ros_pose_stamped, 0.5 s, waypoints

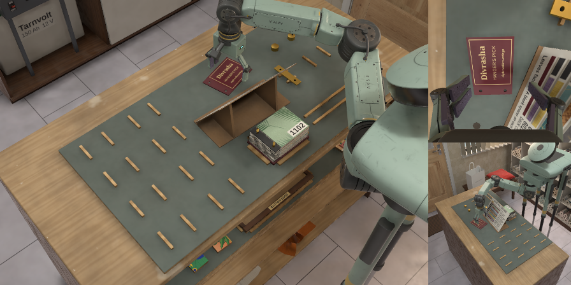R 763 -104 63, 0 0 -100, -99 -12 0, 108. Base. Camera 20 752 1198, 41 -44 -80, -73 -68 -1
pose: {position: {x: 0.7626, y: -0.1037, z: 0.0631}, orientation: {x: 0.749, y: -0.663, z: -0.001, w: 0.001}}
gripper: {position: 0.1076}
base: {forward: 0.0000, left: 0.0000, turn_left: 0.000}

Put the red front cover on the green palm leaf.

pose: {position: {x: 0.7816, y: -0.1024, z: 0.0367}, orientation: {x: 0.756, y: -0.654, z: 0.002, w: 0.002}}
